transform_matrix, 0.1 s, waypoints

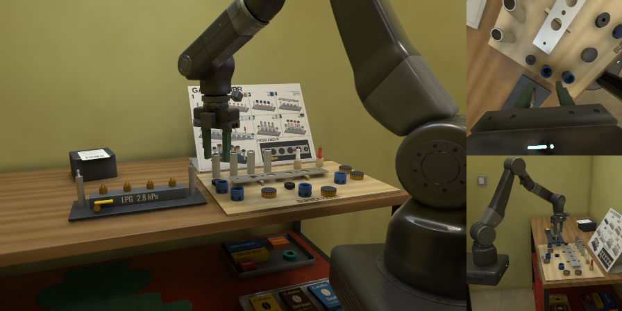R 470 327 108, 1 0 -100, -59 -81 -1, 47. Base. Camera -409 337 325, 97 -6 -24, -6 -100 -1
matrix: 0.809 -0.588 0.006 0.470 -0.588 -0.809 0.002 0.327 0.004 -0.005 -1.000 0.108; gripper: 0.047
base: 0.000 0.000 0.000

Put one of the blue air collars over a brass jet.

matrix: 0.859 -0.512 0.004 0.474 -0.512 -0.859 -0.001 0.315 0.004 -0.001 -1.000 0.066
